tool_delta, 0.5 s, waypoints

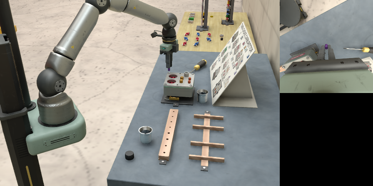R 121 652 1525, 0 100 0, 51 0 86, 10. Base. Camera 746, -2 47 88, 100 4 0

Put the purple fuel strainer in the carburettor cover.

R407451455500499500497 B500500500
